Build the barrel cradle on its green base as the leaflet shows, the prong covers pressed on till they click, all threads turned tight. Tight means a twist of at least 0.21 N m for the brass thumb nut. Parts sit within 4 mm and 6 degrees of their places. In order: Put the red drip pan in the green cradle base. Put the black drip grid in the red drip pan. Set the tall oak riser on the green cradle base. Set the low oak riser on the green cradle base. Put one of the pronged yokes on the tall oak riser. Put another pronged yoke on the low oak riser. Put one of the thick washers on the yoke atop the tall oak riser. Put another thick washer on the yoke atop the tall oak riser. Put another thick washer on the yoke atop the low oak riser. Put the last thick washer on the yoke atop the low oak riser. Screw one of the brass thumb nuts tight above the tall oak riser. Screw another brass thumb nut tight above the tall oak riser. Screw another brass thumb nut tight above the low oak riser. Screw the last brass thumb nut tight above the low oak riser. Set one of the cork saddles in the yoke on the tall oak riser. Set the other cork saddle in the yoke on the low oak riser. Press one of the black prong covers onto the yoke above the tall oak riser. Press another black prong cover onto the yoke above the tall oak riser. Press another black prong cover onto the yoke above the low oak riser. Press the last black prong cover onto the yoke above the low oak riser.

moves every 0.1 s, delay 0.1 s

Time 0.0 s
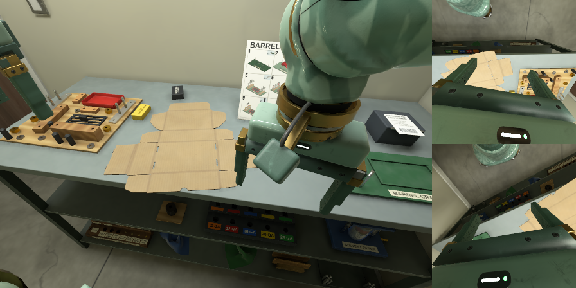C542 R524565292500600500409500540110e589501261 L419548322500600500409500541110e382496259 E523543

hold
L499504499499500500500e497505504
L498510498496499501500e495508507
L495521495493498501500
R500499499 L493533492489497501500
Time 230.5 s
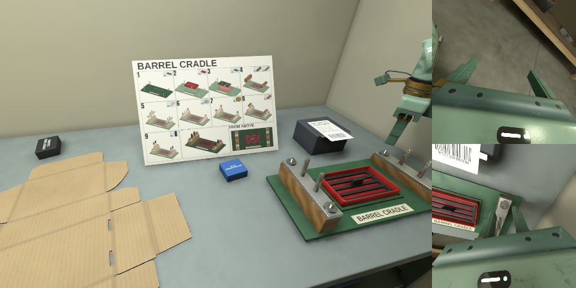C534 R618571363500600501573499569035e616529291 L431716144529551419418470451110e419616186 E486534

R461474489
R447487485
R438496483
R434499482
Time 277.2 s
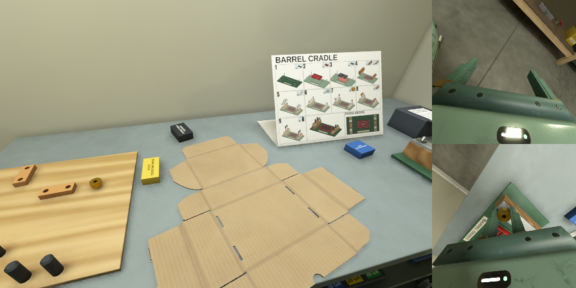C534 R661581337500600501407499537026e630545274 L430717144529551419418469451110e420617187 E486534

R499498498500502500490
R499498498500506500500
R499498498500511500500
R499498498500514500500
R499498498500513500500
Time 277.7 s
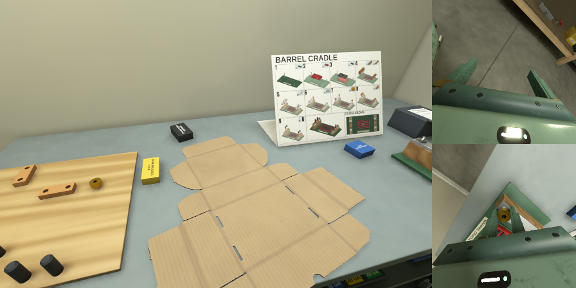C534 R660581337500600501411499546026e630545274 L430717144529551419418469451110e420617187 E486534

R499498498500509500500
hold
hold
R499498499500502500512
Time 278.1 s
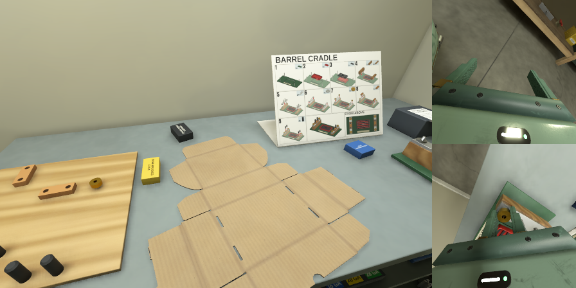C534 R660581337500600501415500553026e630545274 L430717144529551419418469451110e420617187 E486534

hold
hold
hold
hold
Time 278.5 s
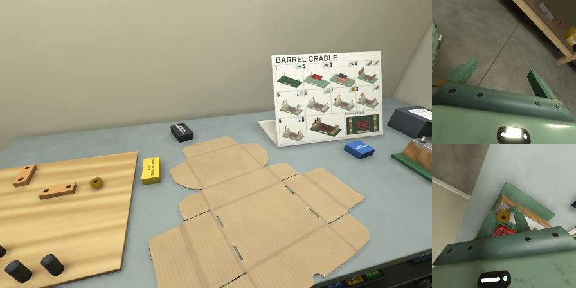C534 R660581337500600501416500555038e630545274 L430717144529551419418470451110e420617188 E486534

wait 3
R500499499
R501493499500499500500
R501486499
R500479500500499500500
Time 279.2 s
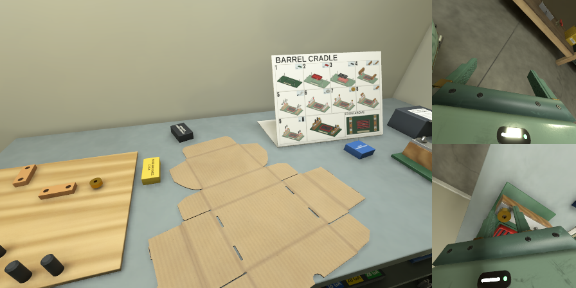C534 R661579337500600501416500554038e630545275 L430717144529551419418470451110e420617188 E486534

R497476500500498500500
R487481502500493500500
R474490504500487500500e503493493 Le500500500
R457496507500477500500
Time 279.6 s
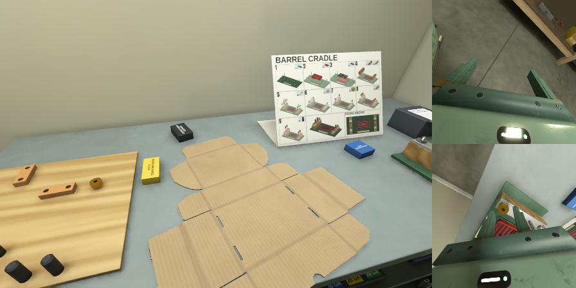C534 R657571338500600501412500548038e630540274 L430717144529551419418470451110e420617188 E486534

R442498509500470500500
R433499510500465500500
R431499511500464501500
R431499511499464501500
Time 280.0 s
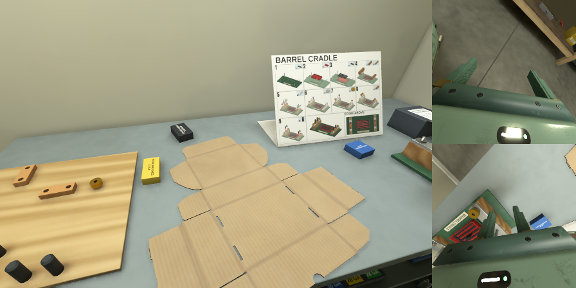C534 R633570342501600501400501506038e630541274 L431717144529551419418470451110e420617187 E486534

R430499511499464501500
R430499511500464501500
R431499511500464501500
R430499511500464501500e480493528
